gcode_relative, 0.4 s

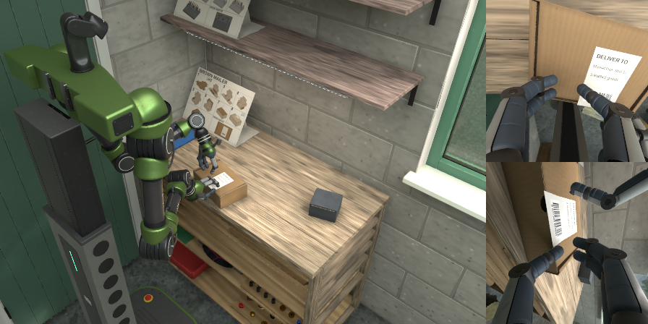R 456 -82 958, 91 -5 -41, 41 -8 91, 13, tips 0 -14 144, 12 17 147, -12 16 147. L 524 21 966, 0 0 -100, -8 -100 0, 30, tips 0 24 146, 12 -23 146, -12 -23 146. Camera -544 -1166 2274, 58 53 -62, 67 -74 0

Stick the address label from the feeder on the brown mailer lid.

T1 G91 G1 X12.9 Y14.5 Z-8.6 A-2.2 B-2.6 C-0.2 S17.7
T1 M100 (thumb) 0.0 -2.9 0.8
T2 G91 G1 X-1.0 Y5.6 Z-16.6 A0.0 B0.0 C0.0 S29.6
